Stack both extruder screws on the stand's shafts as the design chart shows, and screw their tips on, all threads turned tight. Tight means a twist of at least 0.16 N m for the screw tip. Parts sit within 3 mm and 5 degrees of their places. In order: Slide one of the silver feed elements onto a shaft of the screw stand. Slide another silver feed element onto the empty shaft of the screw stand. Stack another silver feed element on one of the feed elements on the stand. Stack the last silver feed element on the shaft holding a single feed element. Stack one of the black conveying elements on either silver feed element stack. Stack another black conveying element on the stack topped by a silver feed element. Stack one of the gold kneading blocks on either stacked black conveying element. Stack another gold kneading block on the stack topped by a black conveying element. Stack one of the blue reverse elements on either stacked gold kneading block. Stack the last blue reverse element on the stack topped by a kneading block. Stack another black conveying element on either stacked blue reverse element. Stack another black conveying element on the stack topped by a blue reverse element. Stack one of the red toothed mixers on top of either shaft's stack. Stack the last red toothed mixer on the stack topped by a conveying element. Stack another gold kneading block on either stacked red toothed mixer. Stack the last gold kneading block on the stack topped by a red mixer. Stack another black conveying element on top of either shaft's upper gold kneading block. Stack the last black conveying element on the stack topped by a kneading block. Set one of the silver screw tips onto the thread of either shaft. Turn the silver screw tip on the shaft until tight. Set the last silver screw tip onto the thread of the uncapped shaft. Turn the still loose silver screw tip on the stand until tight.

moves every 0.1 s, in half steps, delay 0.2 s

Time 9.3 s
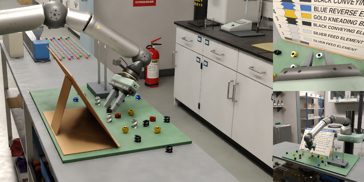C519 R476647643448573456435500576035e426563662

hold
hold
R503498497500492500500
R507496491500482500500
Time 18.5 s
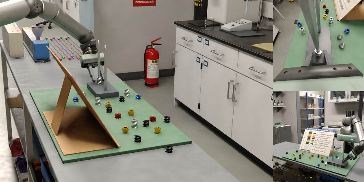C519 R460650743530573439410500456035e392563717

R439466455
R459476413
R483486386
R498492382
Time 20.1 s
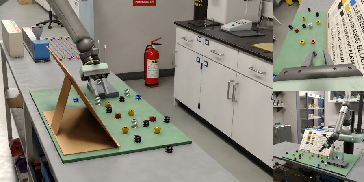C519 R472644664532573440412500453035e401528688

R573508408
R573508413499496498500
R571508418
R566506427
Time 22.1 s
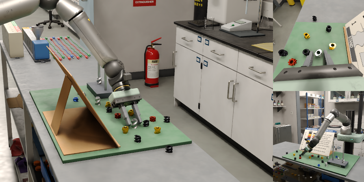C519 R501658631534573441414500450033e420547670

hold
R500498500
R501482502
R500462504
R495436515500498500500
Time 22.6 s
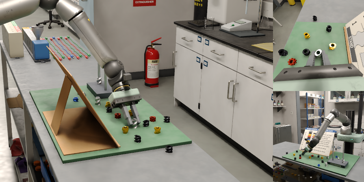C519 R501656631534573441414500449022e420546670

R491418525500494500500
R484408547500488500500
R481408566500484500500
R476414581500480500500
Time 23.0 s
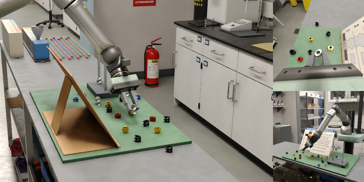C519 R499640637538573443416500445022e413532670

R473424588500478500500
R471434595500478500500
R471440600500476500500
R470446602500476500500
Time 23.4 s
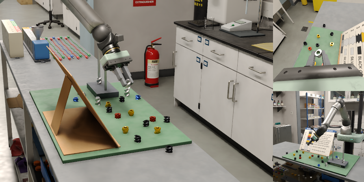C519 R493622656547573450426501432022e400518675

R469448605500476500500
R469452607500476500500
R467454606498476501500
R467458608500476500500
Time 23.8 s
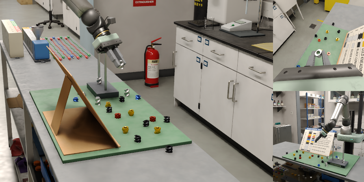C519 R486611679555573460440501420022e389509678

R468460609500476500500
R467460608500476500500
R467462601500476500500
R474470581500482500500
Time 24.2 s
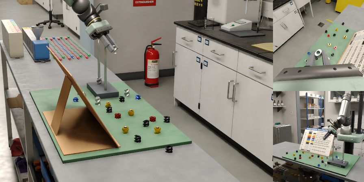C519 R479603700561573468454500411022e383506680

R483478561501488502500
R492488533501492502500
hold
hold
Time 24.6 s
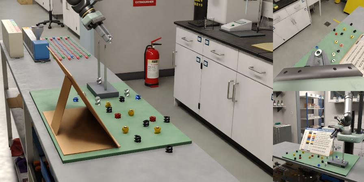C519 R474597716564573477466500406022e378504682

hold
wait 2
R501500497
hold
hold
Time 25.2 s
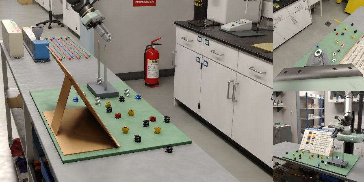C519 R474597716564573477466500406022e378504682

hold
R489504504
R480506508
R480510508
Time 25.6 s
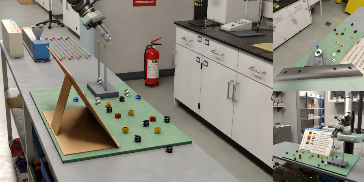C519 R473597716564573477466500406022e378504682

R488514503
R496522501
R498526501
R498530501
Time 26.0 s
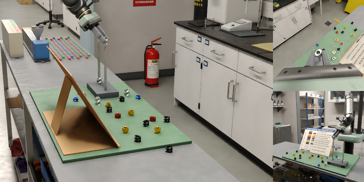C519 R470600717564573477466500406022e377504683

R500534500
R500540500
R500546500
R500560500
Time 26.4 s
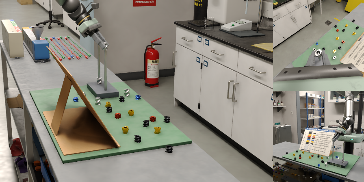C519 R470608717564573477466500406022e379507686

R500574500
R500584500
R500588500
R500590500
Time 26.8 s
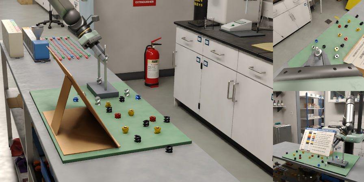C519 R470623717564573477466500406022e383515693

R500590500
R500578500
R500564500
R500548500
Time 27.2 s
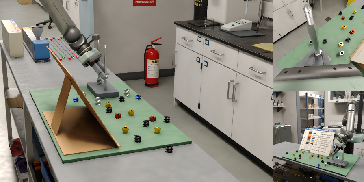C519 R470642717564573477466500406022e387527702

R500536500
R500520500
R500508500500500500513
hold
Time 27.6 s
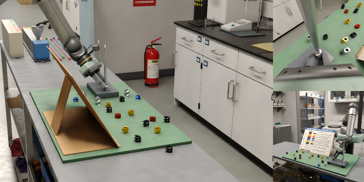C519 R470651717564573477466500406022e388533706

hold
hold
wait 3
R481496506500502500500
R462490507500506500500
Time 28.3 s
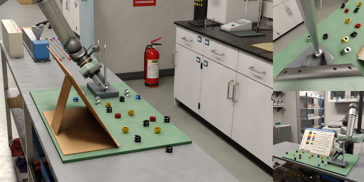C519 R470651717564573477466500406035e389533706

R445478492500514500500
R441470465500522500500
R463472435500528500500
R493480412500526500500
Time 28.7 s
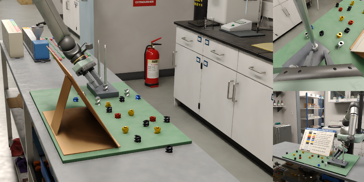C519 R460646715562573471457500410035e383527706

R516496405500520500500
R522510416500512500500
R524516437498506501500
R519514460
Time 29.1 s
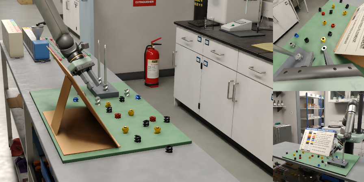C519 R461645696557573462444501417035e386524701

R509508479500502500500
hold
hold
hold
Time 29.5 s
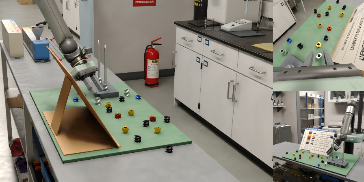C519 R464647690556573461443500418035e388525700

R501500502
R501502502
R500512500
R498522501
R499532503
R499538503
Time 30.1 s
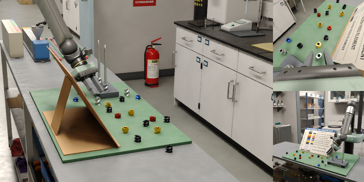C519 R463650691556573461443500418035e389527702

R500534500
R500526500
R500516500
R500508500500500500465
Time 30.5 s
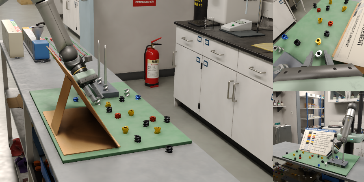C519 R463657691556573461443500418035e390533705

hold
hold
hold
R500498500
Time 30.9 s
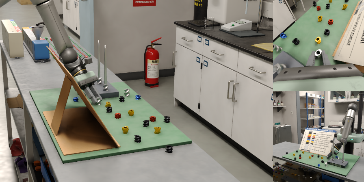C519 R463658691556573461443500418022e390534705

R500482500
R499462503
R496436506500498500500
R493414514500496500500
R489398526500494500500
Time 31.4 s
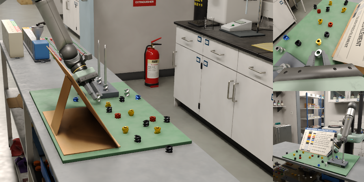C519 R463650692556573461443500418022e388527702

R486392536500492500500
R484392547500490500500
R484396556500490500500
R489404565498488501500
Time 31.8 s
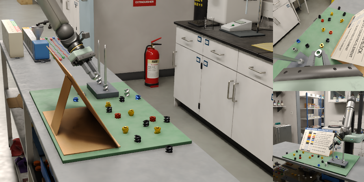C519 R460627699559573465448500414022e379511692

R495410573498486501500
R503418583500488500500
R511426593502488499500
R522444599499488498500
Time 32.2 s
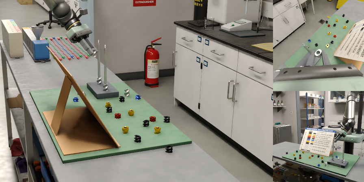C519 R458609713561573470456500410022e374504687

R530460596499490498500
R529478583500492500500
R524492559500494500500
R514500531
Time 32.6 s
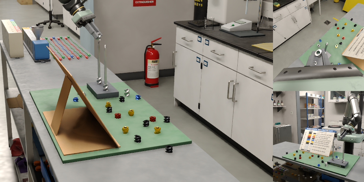C519 R464597735563573475463499407022e375508691

hold
R500498500
hold
R498500501
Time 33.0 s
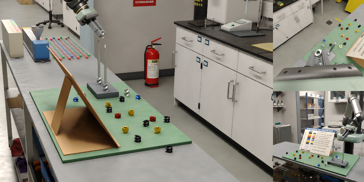C519 R465597739564573476465500406022e377510693

R489502504
R480506508
R481510507
R489514504500502500500
R496520501
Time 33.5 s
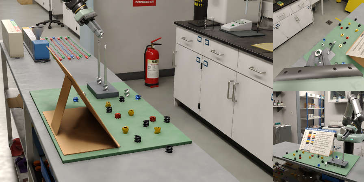C519 R462598741564573476465500406022e375510694

R498526501
R499530498
R500534500
R500542500
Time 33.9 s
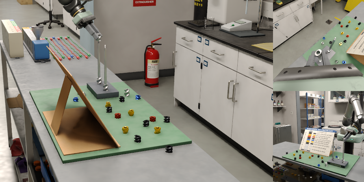C519 R461603741564573475464500407022e376512696

R500550500
R500564500
R500578500
R500590500
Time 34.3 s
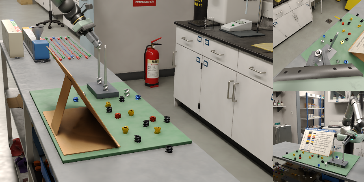C519 R462612741564573475464500407022e378517700

R500592500
R500584500
R500570500
R500554500
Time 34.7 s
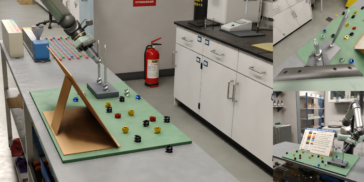C519 R462632741564573475464500407022e381527708

R500538500
R500520500
R500510500500500500513
hold
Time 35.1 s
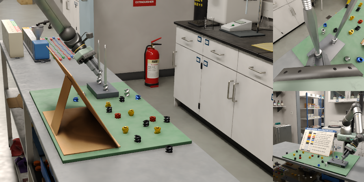C519 R462643741564573475464500407022e383533711

hold
hold
hold
hold
R489480504500498500500
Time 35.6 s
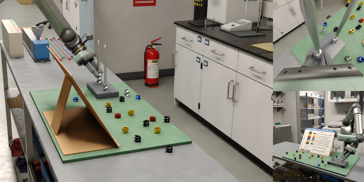C519 R462643741564573475464500407035e383533711

R476454510
R462426513
R457406515500502500500
R461390516501512502500
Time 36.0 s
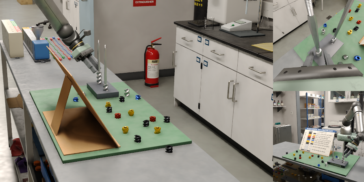C519 R457634743564573476465500406035e379526709

R473384508501524504500
R487394501503536507500
R498412494506546509500
R505436491506552509500
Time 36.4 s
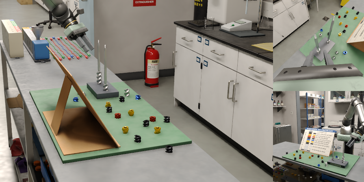C519 R450610744557575467450500413035e374516702

R509454486508552510500
R511466485510550509500
R511472485512550508500
R510478487511550506500
